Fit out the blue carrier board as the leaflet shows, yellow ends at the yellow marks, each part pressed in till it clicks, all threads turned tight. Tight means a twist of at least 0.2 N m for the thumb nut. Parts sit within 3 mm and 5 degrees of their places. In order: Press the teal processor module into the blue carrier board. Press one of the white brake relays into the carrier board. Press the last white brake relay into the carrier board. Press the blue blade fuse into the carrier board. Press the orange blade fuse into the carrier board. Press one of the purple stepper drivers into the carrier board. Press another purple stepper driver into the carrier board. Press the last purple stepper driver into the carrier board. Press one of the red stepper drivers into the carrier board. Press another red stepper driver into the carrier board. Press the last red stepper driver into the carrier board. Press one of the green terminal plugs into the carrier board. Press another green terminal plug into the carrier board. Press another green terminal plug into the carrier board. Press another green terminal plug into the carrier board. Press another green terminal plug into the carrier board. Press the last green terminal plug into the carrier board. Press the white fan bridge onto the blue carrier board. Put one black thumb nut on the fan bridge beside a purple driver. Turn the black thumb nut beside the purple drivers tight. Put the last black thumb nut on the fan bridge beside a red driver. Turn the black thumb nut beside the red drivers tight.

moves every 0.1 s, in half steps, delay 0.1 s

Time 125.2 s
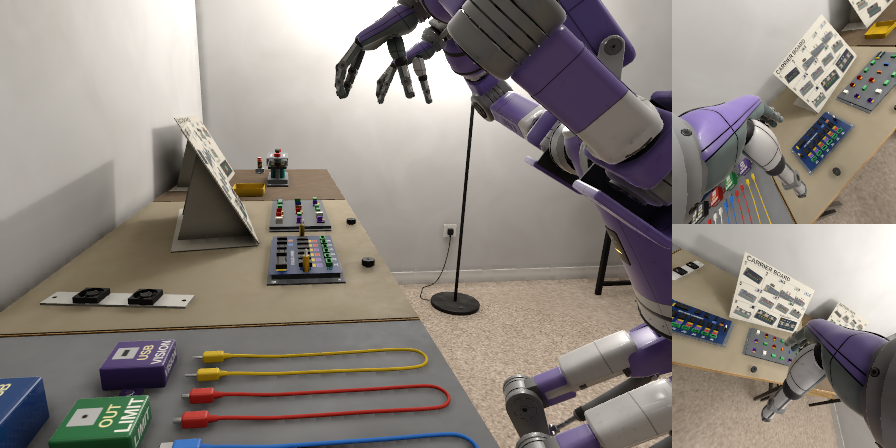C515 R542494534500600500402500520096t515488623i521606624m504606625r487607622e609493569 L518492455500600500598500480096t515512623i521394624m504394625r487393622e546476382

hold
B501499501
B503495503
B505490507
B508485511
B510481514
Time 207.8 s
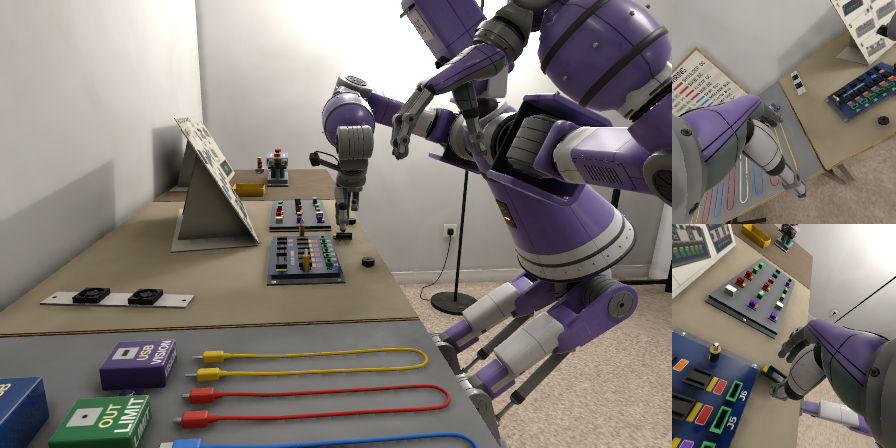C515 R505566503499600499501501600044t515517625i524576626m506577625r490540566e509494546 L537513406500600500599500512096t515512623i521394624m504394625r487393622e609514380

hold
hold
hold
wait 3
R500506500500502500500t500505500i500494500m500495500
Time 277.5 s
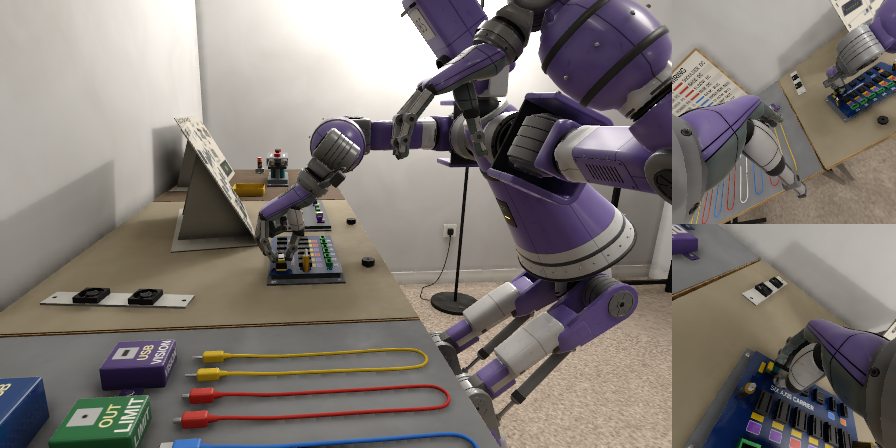C515 R474568451499600500400499493012t515532624i525558625m507560624r490543556e510517528 L537513406500600500599500512096t515512623i521394624m504394625r487393622e609514380

R500526500
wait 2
R500516500
R500508498
R500502498
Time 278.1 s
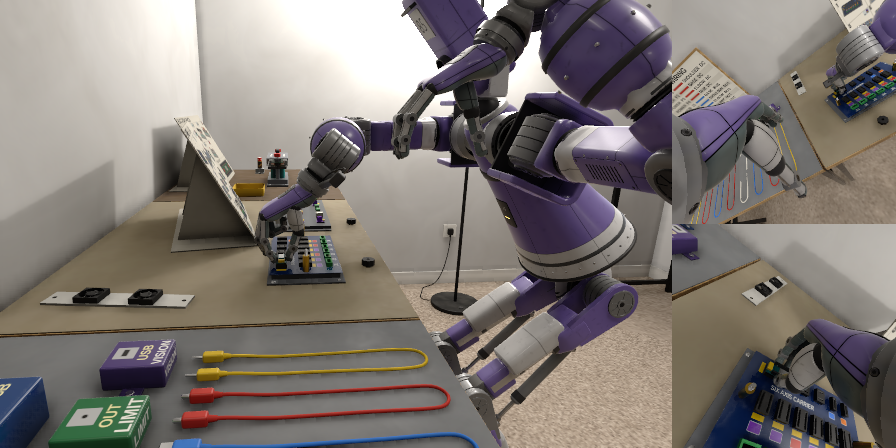C515 R474568451499600500400499493012t515532624i525558625m507560624r490543556e510518528 L537513406500600500599500512096t515512623i521394624m504394625r487393622e609514380

R500496498
R500496498
hold
hold
Rt501515496i498493498m499494498
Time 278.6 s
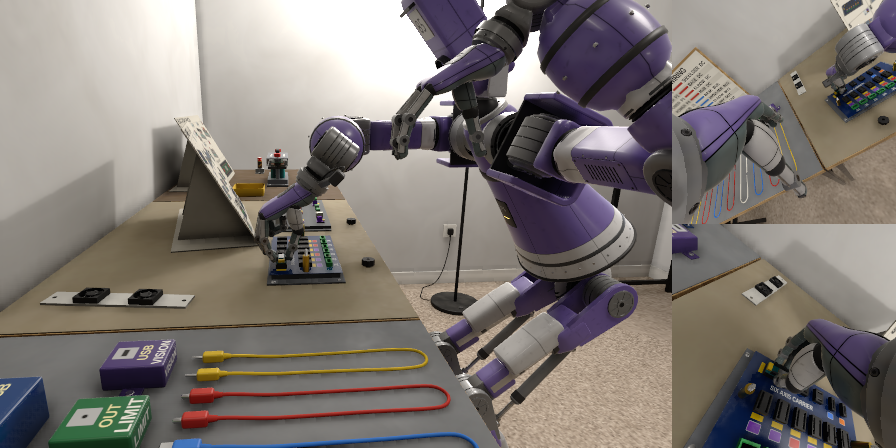C515 R474568451500600500400500493013t515531625i525559625m507560625r490543556e510517528 L537513406500600500599500512096t515512623i521394624m504394625r487393622e609514380

R500500498t500499500i500499500m500499500
Ri500501500m500501500
R500500500t500499500i500502500m500502500
Rt500499499m500502499
R500500500t500498500i500503500m500503500
Rt500492500i500509500m500508500r500498504
Rt500494500i499509500r500499505
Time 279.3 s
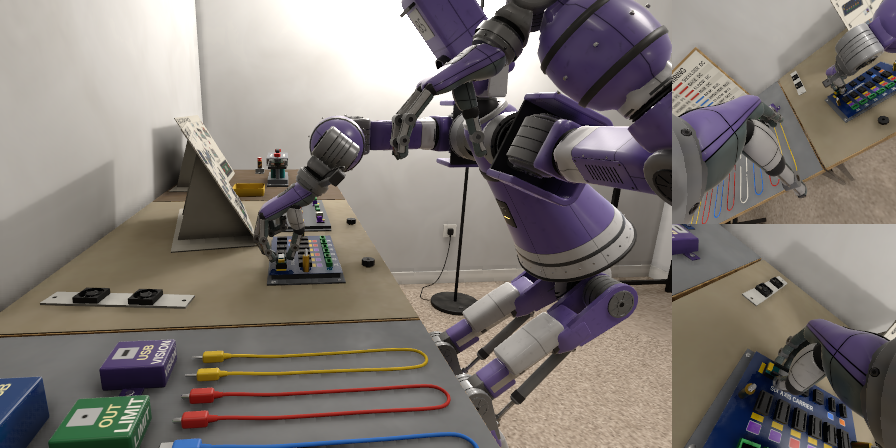C515 R474568451500600500400500493018t515528624i525561626m507563624r490543556e510517528 L537513406500600500599500512096t515512623i521394624m504394625r487393622e609514380

Rr500499505
Rr500499506
R500498500
R500488500r500499504
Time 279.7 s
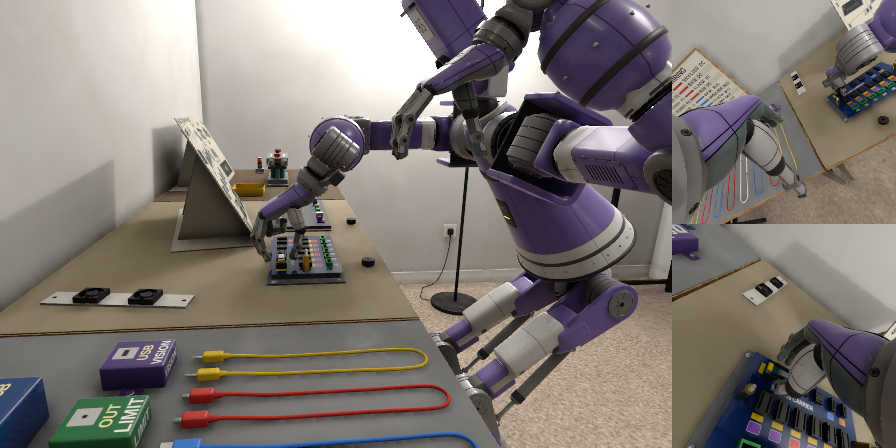C515 R474568451500600500400500493032t515523624i524570626m507570625r490541562e510517528 L537513406500600500599500512096t515512623i521394624m504394625r487393622e609514380

R500474500
R500450500
R500432500
R500432500
